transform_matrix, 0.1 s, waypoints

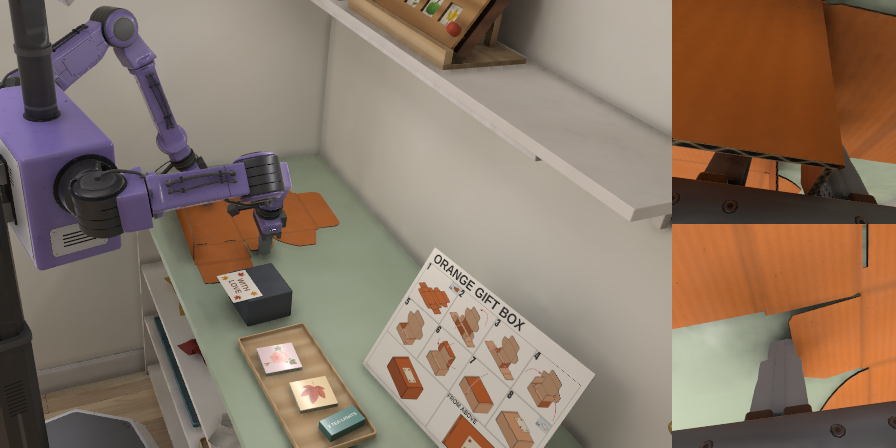R 539 -55 821, 4 15 -99, 27 95 16, 0. L 535 255 820, 43 -12 -89, 27 96 0, 48. Base. Camera -310 -1351 1874, 54 65 -53, 80 -59 9
right matrix: -0.962 0.269 0.044 0.539 0.272 0.950 0.151 -0.055 -0.001 0.158 -0.987 0.821; gripper: 0.000
left matrix: -0.861 0.267 0.432 0.535 0.239 0.964 -0.119 0.255 -0.448 0.001 -0.894 0.820; gripper: 0.048
base: 0.000 0.000 0.000

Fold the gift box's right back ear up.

right matrix: -0.962 0.262 0.072 0.542 0.271 0.930 0.248 -0.049 -0.002 0.258 -0.966 0.832
left matrix: -0.859 0.269 0.437 0.535 0.239 0.963 -0.123 0.255 -0.454 -0.002 -0.891 0.806
base: 0.000 0.000 0.001
